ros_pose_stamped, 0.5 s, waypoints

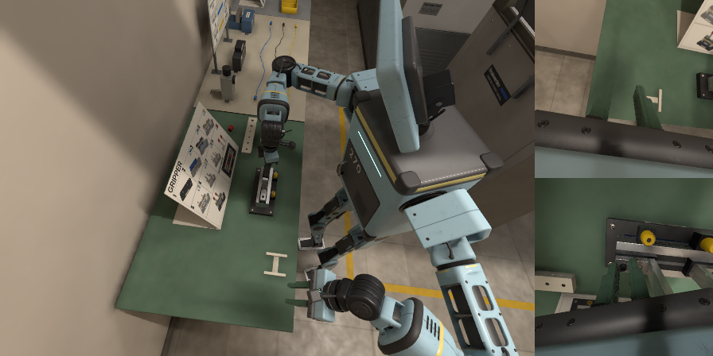R 366 -195 108, 0 0 -100, -3 100 0, 15. L 409 316 236, 62 -25 -74, -36 -93 0, 30. Base. Camera 539 392 984, -15 -51 -85, -98 20 6
right_pose: {position: {x: 0.3656, y: -0.1953, z: 0.1081}, orientation: {x: 0.014, y: -1.000, z: 0.002, w: 0.000}}
right_gripper: {position: 0.0149}
left_pose: {position: {x: 0.4089, y: 0.3162, z: 0.2359}, orientation: {x: 0.917, y: -0.172, z: 0.353, w: 0.068}}
left_gripper: {position: 0.0296}
base: {forward: 0.0000, left: 0.0000, turn_left: 0.000}

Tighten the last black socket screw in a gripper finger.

right_pose: {position: {x: 0.3657, y: -0.1954, z: 0.1082}, orientation: {x: 0.166, y: -0.986, z: 0.002, w: -0.001}}
left_pose: {position: {x: 0.4089, y: 0.3161, z: 0.2359}, orientation: {x: 0.917, y: -0.173, z: 0.352, w: 0.068}}
